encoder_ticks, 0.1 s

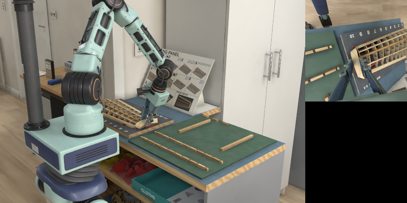R joints -38 40 -38 120 70 53 -52, 436 160 59, -2 43 -90, 0 90 43, 23. Torso joints 430. Base. Camera -592 -1081 701, 62 72 -33, 76 -65 -1
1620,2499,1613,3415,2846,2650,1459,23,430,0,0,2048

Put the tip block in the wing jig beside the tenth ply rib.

1621,2503,1617,3416,2853,2646,1455,2,430,0,0,2048
